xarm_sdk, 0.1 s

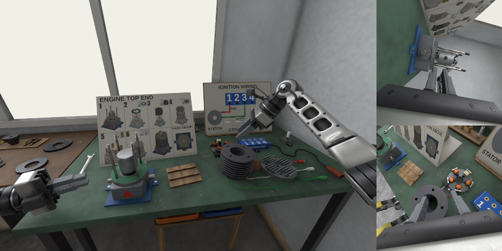R 607 -261 150, 26 51 -82, 89 -46 0, 56. L 480 269 88, 35 -94 0, 0 0 100, 13. Base. Head -6 24. Camera 132 -9 409, 91 -9 -41, -10 -100 0
right.set_servo_cartesian([606.8, -261.3, 150.1, -179.9, -35.2, 62.8])
right.set_gripper_position(432)
left.set_servo_cartesian([479.9, 269.5, 87.8, 90.1, -0.2, 20.7])
left.set_gripper_position(98)
base.move(0.0, 0.0, 0.0)
head.move(-5.7, 24.5)

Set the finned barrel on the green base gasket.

right.set_servo_cartesian([606.7, -262.3, 136.1, -179.9, -35.2, 62.8])
left.set_servo_cartesian([479.9, 269.4, 87.8, 90.1, -0.2, 20.8])
